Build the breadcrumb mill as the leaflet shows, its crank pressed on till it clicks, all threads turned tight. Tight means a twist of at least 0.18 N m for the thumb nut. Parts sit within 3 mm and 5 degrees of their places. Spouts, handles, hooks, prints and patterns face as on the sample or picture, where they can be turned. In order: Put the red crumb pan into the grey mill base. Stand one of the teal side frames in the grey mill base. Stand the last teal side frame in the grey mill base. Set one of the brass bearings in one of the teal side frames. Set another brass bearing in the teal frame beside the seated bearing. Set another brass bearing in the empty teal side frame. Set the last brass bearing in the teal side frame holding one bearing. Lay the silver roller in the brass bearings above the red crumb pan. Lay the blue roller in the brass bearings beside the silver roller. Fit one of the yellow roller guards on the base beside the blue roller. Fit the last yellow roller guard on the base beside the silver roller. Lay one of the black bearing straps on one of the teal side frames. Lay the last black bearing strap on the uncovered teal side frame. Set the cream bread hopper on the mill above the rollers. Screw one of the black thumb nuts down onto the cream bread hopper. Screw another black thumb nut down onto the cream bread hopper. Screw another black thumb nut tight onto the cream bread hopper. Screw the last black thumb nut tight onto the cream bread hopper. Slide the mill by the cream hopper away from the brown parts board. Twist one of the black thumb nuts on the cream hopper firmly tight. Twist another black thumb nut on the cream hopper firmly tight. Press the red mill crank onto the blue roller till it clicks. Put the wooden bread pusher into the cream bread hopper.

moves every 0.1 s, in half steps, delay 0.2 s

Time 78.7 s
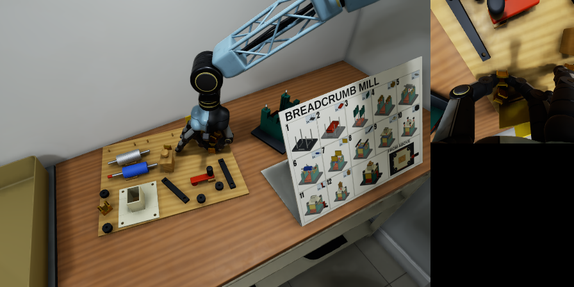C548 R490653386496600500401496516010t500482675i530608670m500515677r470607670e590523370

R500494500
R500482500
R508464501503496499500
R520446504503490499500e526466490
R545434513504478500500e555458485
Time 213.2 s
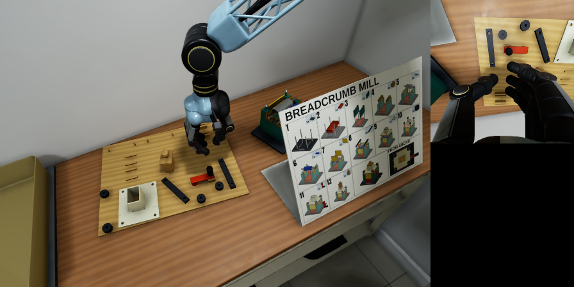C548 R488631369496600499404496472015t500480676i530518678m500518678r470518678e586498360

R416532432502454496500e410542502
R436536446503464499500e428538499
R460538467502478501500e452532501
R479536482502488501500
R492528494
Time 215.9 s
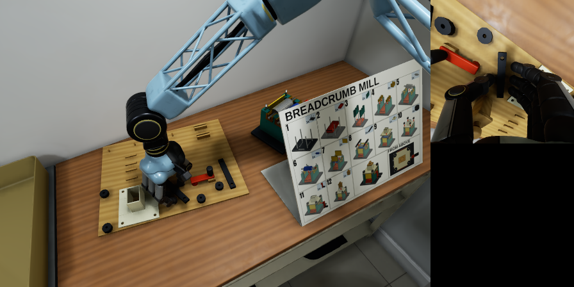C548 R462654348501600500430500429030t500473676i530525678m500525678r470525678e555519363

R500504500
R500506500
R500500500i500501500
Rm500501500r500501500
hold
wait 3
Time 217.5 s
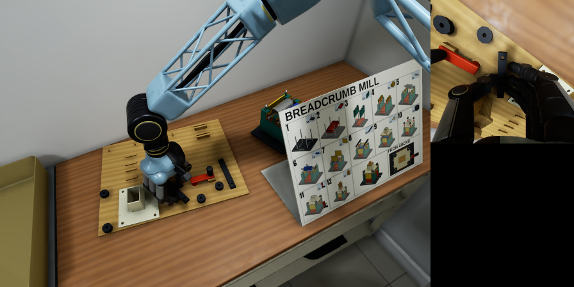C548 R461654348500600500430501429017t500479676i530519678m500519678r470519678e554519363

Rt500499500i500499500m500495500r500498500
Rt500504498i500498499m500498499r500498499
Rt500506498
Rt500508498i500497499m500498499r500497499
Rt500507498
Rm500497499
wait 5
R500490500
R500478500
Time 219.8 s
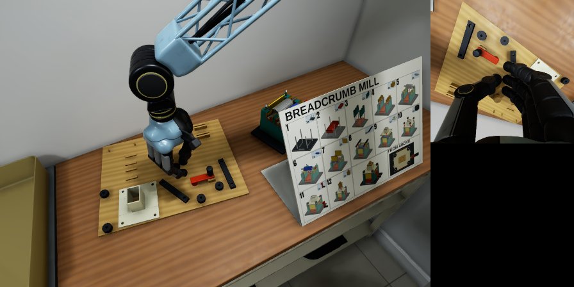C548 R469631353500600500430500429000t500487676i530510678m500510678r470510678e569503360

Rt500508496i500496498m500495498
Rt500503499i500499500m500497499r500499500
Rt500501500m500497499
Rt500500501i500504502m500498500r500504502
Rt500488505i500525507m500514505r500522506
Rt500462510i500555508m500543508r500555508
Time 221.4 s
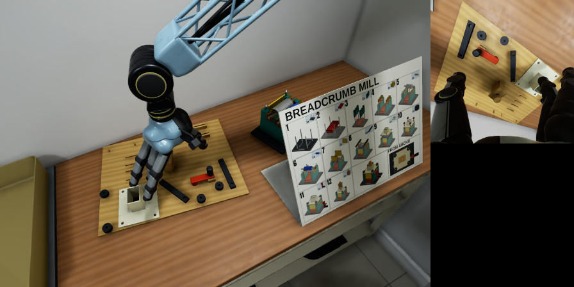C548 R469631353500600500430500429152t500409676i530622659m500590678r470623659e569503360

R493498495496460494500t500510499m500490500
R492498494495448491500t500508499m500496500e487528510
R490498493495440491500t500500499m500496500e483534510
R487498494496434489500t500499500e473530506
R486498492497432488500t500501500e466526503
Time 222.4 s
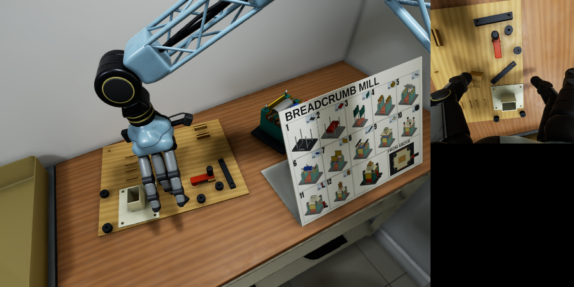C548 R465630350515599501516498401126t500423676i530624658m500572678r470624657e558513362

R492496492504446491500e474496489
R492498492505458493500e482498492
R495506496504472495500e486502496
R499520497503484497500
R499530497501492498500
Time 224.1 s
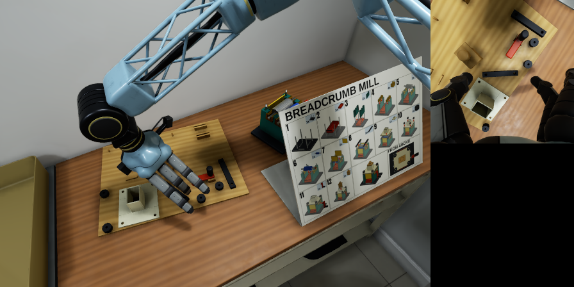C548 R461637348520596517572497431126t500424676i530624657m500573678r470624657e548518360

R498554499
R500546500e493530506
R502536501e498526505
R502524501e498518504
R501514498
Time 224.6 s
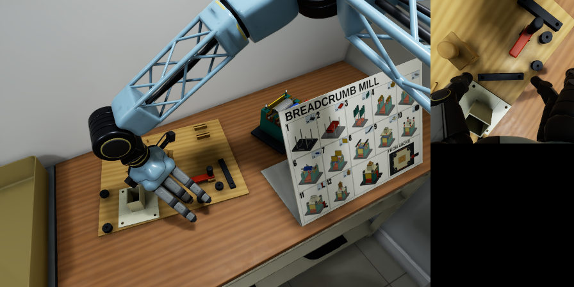C548 R461651347520596517574497432126t500424676i530624657m500573678r470624657e544526361

hold
hold
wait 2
R500502500
R499506502
R500500500
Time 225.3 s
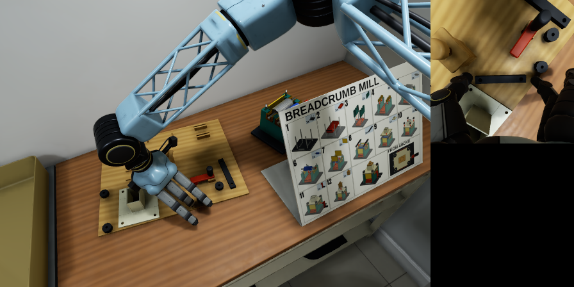C548 R461654347520596517574497432126t500424676i530624657m500573678r470624657e544529361

hold
hold
hold
hold
hold
Rt500503500
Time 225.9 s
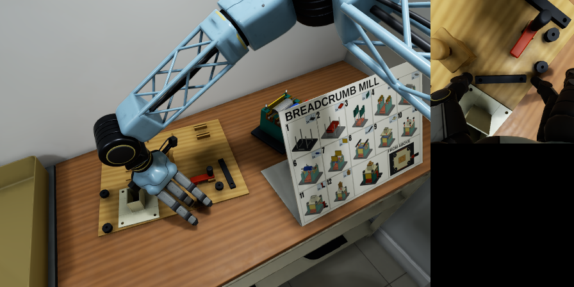C548 R461654347520597518574497432126t500424676i530624657m500573678r470624657e544529361

Rt500506500m500496500
Rt500510500m500493500
R500500500t500511500m500490500
Rt500509500m500490500
Rt500507500m500496500
Rt500496500m500497500
Rt500499501i500496503m500492501r500496503
Ri500494505r500494505
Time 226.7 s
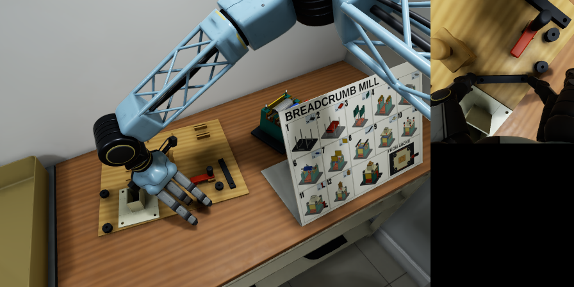C548 R461654347519597518574498432109t500433676i530624657m500565678r470624657e544529361

Rt500506500i500494505m500491500r500494505
Ri500495504r500495504
Rt500508501i500495504r500495504
Rt500507501i500496503r500495504
Rt500506501i500497503
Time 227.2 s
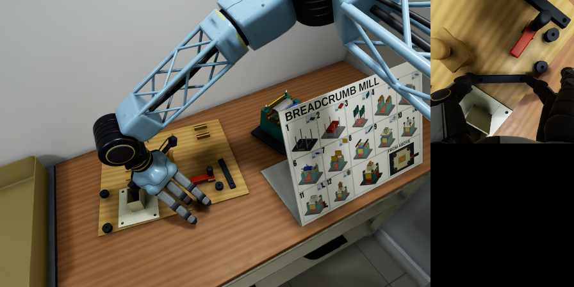C548 R461654347520597518574497432107t500431676i530618662m500562678r470618662e544529361

Rm500492500
Rt500505500m500493500
Rt500502500i500499500m500497500
Rt500499500i500501499m500501500r500501499
Ri500501499
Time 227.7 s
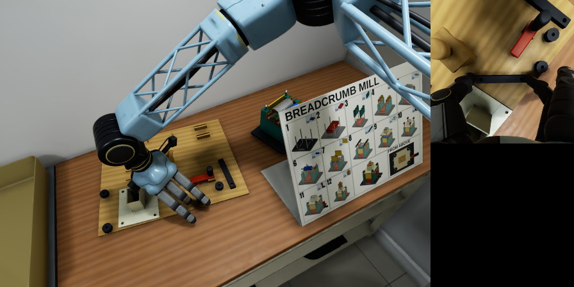C548 R461654347520596517574497432107t500432676i530615666m500562678r470613666e544529361

Rt500499500m500501500
Rt500499500m500501500
Rt500497500m500503500
Rt500494500i500502498m500508500r500502498
Rt500493500i500506495m500510500r500506496
Ri500508494m500506500r500508494
Rt500498500i500507494r500507495
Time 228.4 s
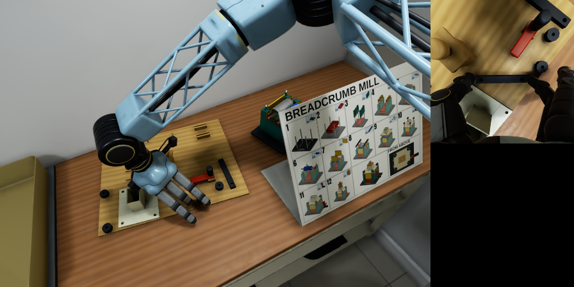C548 R461654347520596517574497432115t500429676i530615665m500566678r470615665e544529361

Rt500501500i500504496r500504496
Ri500502498
Ri500502498
Rt500501500
R500502500r500501499
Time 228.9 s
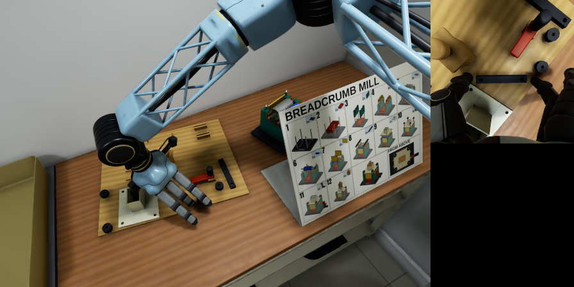C548 R461654347520597517574497432124t500425676i530623658m500572678r470623658e544529361

hold
Rt500501500
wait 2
Rt500501500
R503502499498500499500
R503504499
R503506499
R500508500498500499500
R500500500498500499500t500503500
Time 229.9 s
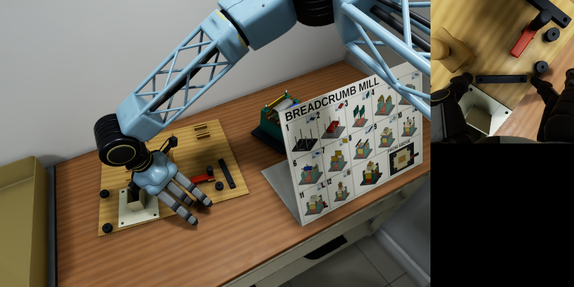C548 R461654347519597517573498432125t500425675i530624657m500572678r470624657e544529361

Rt500503501
Rt500502501
Rt500501501
hold
hold
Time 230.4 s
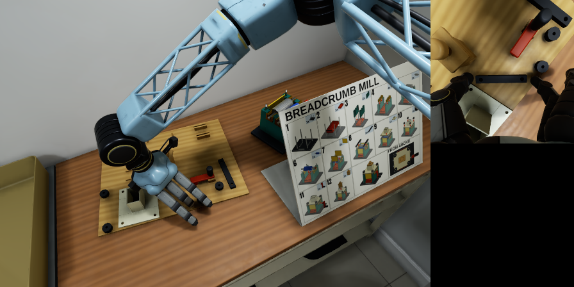C548 R461654347519597517573498432123t500426676i530624657m500572678r470624657e544528361

R502500501495500502500
R502500501490500507500
R505502502485500513500
R505502504482498516500t500501500
R505500504482498516500t500501500
R503500503483500514500t500501500e556526522
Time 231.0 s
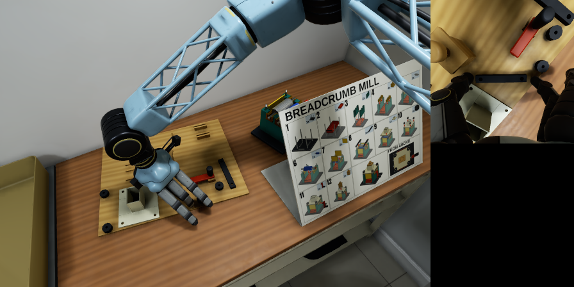C548 R461654347513598512573498432123t500426676i530624657m500572678r470624657e550529364

R502500501487500510500t500499500
R502500501492500508500t500499500
hold
hold
hold
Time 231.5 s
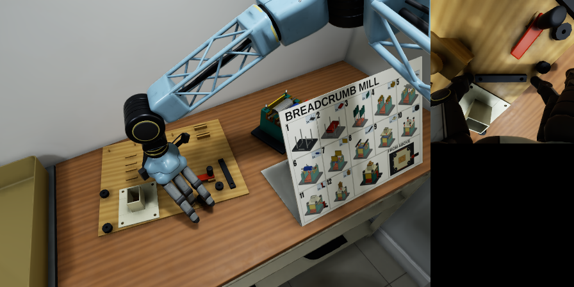C548 R462654347502600499574498433123t500426676i530624657m500572678r470624657e562534369

hold
R500502500501502503500
R500504500
R502504501
R500504500
R500500500
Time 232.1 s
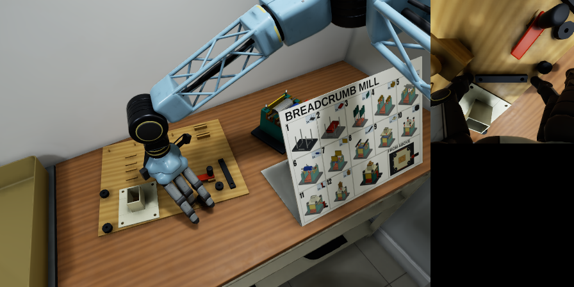C548 R461655348500600499574499432124t500426676i530624657m500573678r470624657e562534369

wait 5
Rt500501500m500498501
Rt500505500m500494501
Rt500508500m500491500
Rt500511500m500488500
Rt500502501i500499501m500496501r500499501
Rt500505501i500496504m500491501r500496504
Rt500509501i500493506m500485501r500493506
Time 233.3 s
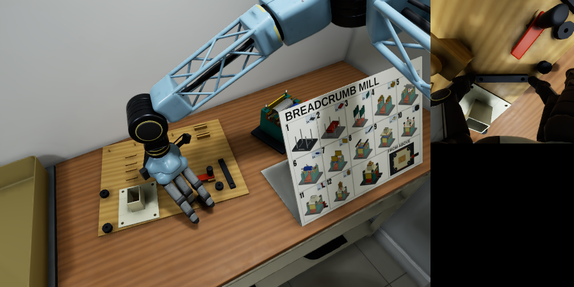C548 R461655348500600499574499432112t500431676i530624657m500566678r470624657e562534369

Ri500492506m500486501r500492506
Rt500512500i500492506m500484500r500492506
Ri500492506r500492506
Ri500492505r500492505
Ri500492505m500484500r500492505
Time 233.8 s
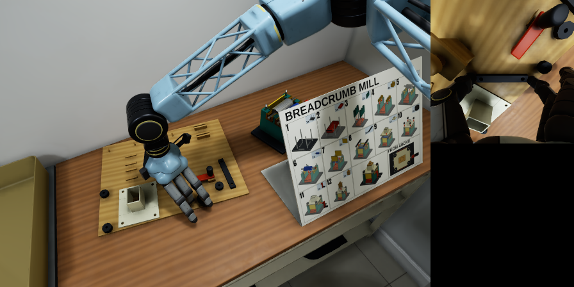C548 R461655348500600499574499432109t500433676i530615664m500565678r470615664e562534369

Ri500492505r500492505
Ri500492505r500492505
R502498501i500492505r500492505
R502494501i500491504r500491504
R500488500
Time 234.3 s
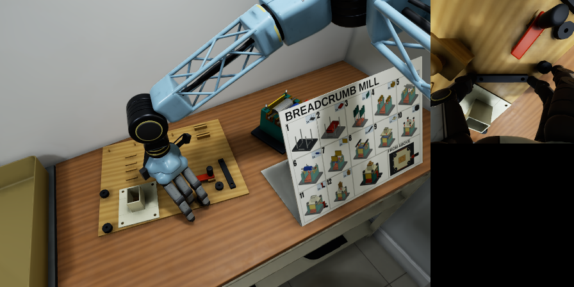C548 R461655348500600499574499432109t500433676i530603672m500565678r470603672e563533369

R500482500i500495502r500495502
R500484500
R501490498
hold
hold
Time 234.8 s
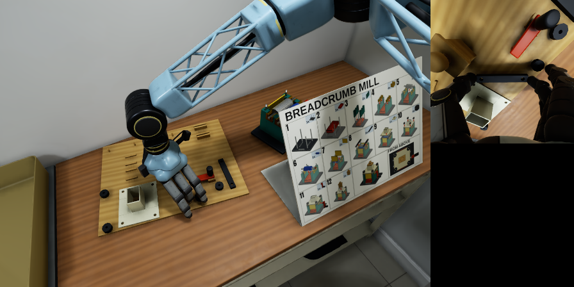C548 R462651348500600500574499432109t500432676i530595676m500565678r470595676e563531368

hold
R500488500
R500474500
R502452501500502500500e514474498
R505434504500506500500e519464495
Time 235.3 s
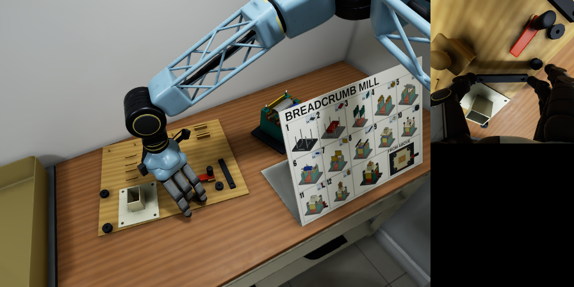C548 R462649347500600499574499432109t500432676i530595676m500565678r470595676e563530368

R515422511500516500500e529452493
R526420516498528499500e538448493
R539436521498542499500e544452493
R546458529500552500500e549456493
R553478534500560500500e551464494
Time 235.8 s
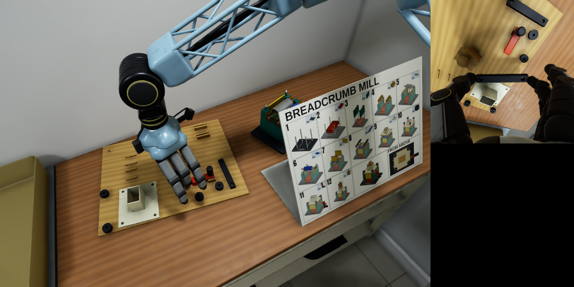C548 R467630351500600499558499419109t500432676i530595676m500565678r470595676e573517366

R557488534498564499500e549468493
R558492537500566500500e550468491
R558492537500564500500e548468491
R557492534498564499500e547466488
R559492535499564497500e545468487
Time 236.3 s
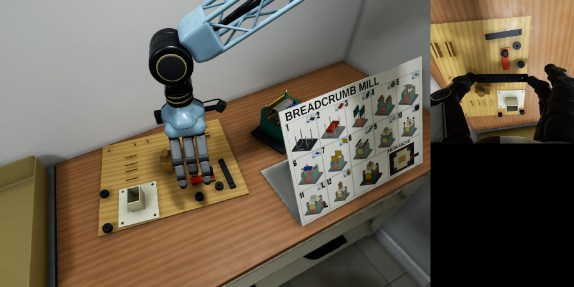C548 R482626360499600500502500400109t500432676i530595676m500565678r470595676e587507364

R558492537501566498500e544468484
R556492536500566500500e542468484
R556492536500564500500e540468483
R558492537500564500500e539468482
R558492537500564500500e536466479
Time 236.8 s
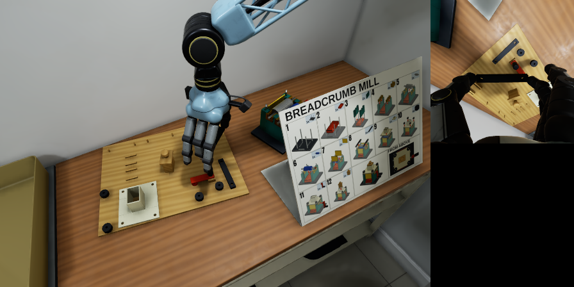C548 R496624369499600499449499414109t500432676i530595676m500565678r470595676e596500361

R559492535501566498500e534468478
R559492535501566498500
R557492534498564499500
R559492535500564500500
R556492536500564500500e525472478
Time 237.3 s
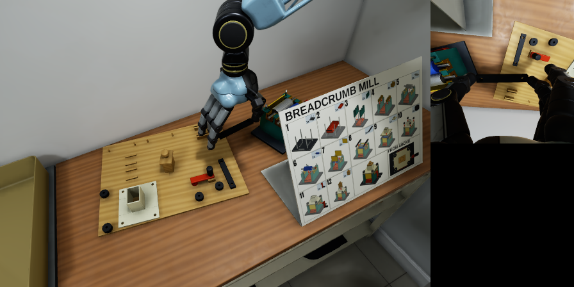C548 R512622378500600500408500460109t500432676i530595676m500565678r470595676e606491355

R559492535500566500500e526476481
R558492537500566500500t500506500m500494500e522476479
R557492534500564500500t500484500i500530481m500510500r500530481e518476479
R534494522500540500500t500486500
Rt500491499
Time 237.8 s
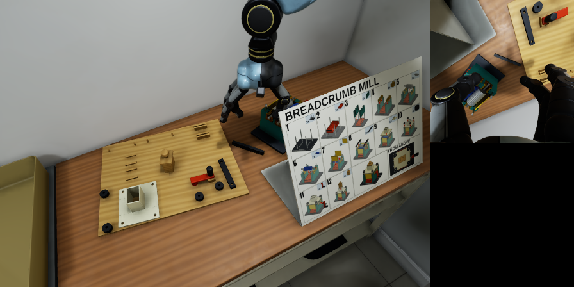C548 R528620388499600500402499521082t500443676i530595676m500548678r470595676e613484349

Rt500502499
R500500500500500500500t500499500m500499500
Rt500502500i500498502m500492500r500498502
Rt500507501i500493506m500486500r500493506e489490495
Rt500506500i500500499m500503500r500500499e469474486
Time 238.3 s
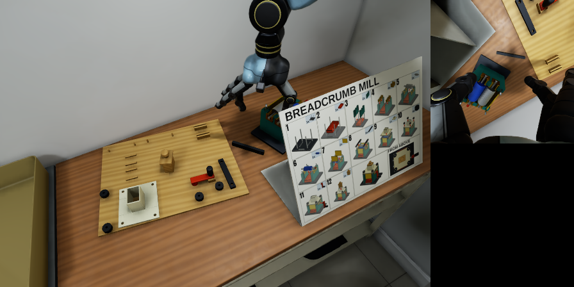C548 R531619390499600500406499533103t500432676i530624657m500559678r470624657e614482348

Rr500502498e456464481
Rt500501499e452464479
Ri500503498e453466477
Ri500501500e453470477
Re452472479
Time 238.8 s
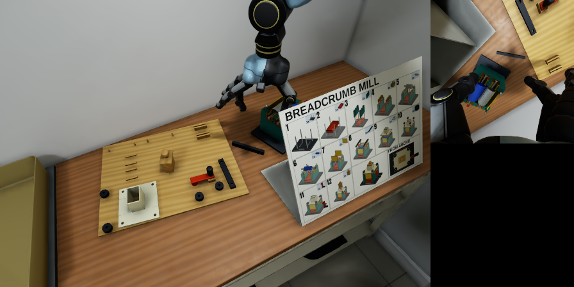C548 R531620390499600500406499533099t500437676i530624657m500559678r470624657e606475344

Ri500499501e454474480
Re454476480
Re456478481
Re456482481
Re458484481
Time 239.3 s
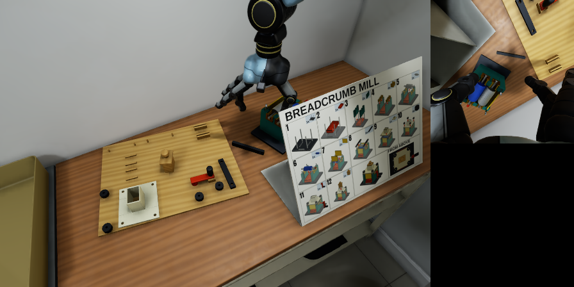C548 R531620390499600500406499533099t500438676i530624657m500560678r470624657e594468338

Re458486481
Re458486481
Re460488482
Re460488482
Re460490482
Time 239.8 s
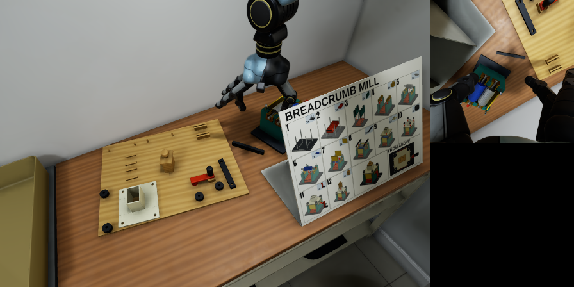C548 R531619390499600500406499533099t500438676i530624657m500560678r470624657e583464333

Re462492483
Re462494483
Re462494483
Re463494484
hold
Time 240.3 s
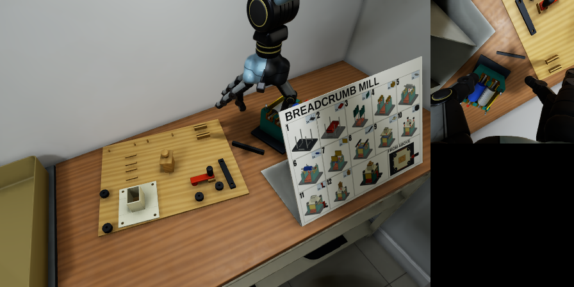C548 R531620390499600500406499533099t500438676i530624657m500560678r470624657e573461329

hold
R496508498t500499500m500501500
R490518498500502500500t500496500m500505500
R484534497500506500500t500492500m500508500
R478550495500508500500t500489500m500511500
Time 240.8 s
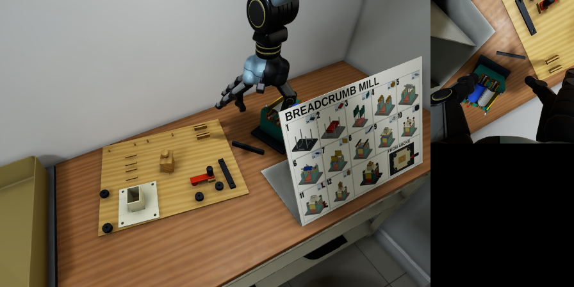C548 R530621390499600500406499534101t500437676i530624657m500561678r470624657e567461328

R473568492500510500500t500490500m500510500
R468578493502512501500t500493500
R470574493500510500500
R475562493500508500500
R485546495502506501500
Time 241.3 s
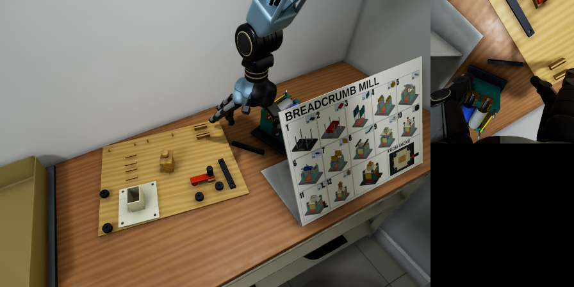C548 R523637388499600500409499542124t500426676i530624657m500573679r470624657e559470334

R491534496
R496522498
R498514499500500500500
R500506500
hold
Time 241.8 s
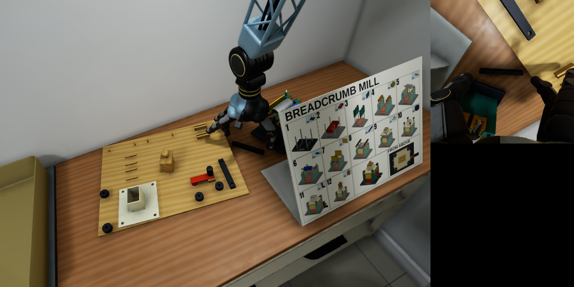C548 R520647387499600500411499545125t500425676i530624657m500573679r470624657e552478339

hold
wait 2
R500510500
R500520500
R503528499
R506528496
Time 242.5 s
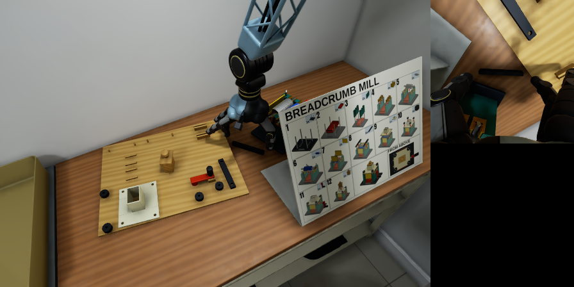C548 R520648387499600500411499545125t500425676i530624657m500573679r470624657e552479339

R511518494
R516506494
R519500491
R519500491
R515500491503502499500
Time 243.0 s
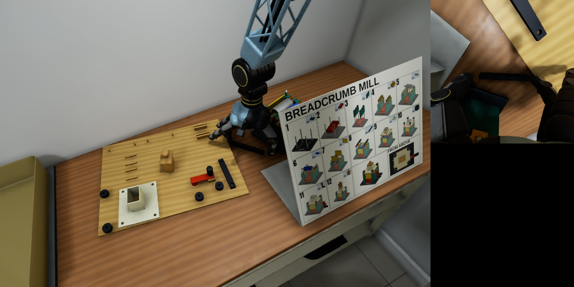C548 R523654386499600500411499545125t500425676i530624657m500573679r470624657e552481342

R512500492505502498500
R504500495511500494500
R497500497517498490500
R493500497521500487500e411496445
R493498497521500487500e408500442
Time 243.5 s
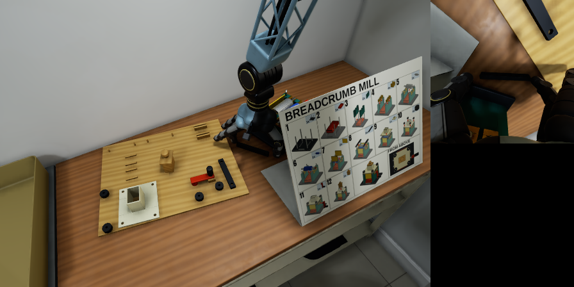C548 R526654385501600505411499546125t500425676i530624657m500574679r470624657e549480339

R495500498520500489500e407506439
R495500498520500489500
R495500498517500490500
R494498499511500494500
R498500499508500497500
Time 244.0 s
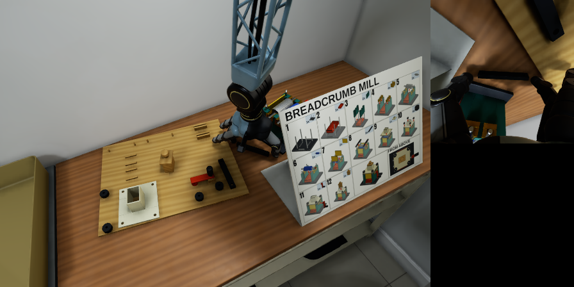C548 R525654384510597522411499545125t500425676i530624657m500573679r470624657e526480325

hold
hold
hold
hold
hold
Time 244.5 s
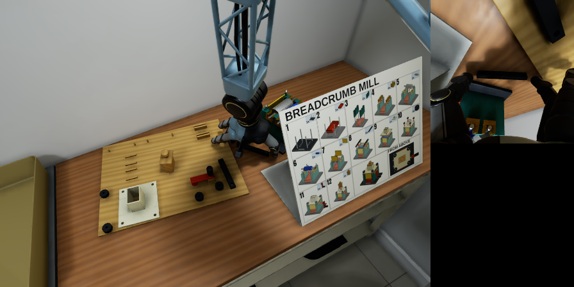C548 R524654384513595528411499545125t500425676i530624657m500574679r470624657e517482318

hold
R501504503
R501508503498500499500
R502510501
R502510501498502499500
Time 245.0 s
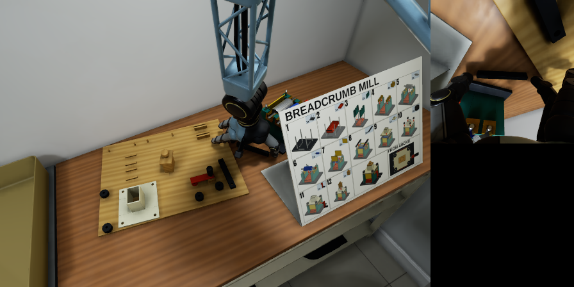C548 R524654385513595528411499545125t500425676i530624657m500574679r470624657e517483318

hold
hold
hold
Rt500504500
Rt500507500m500496500
Rm500493500
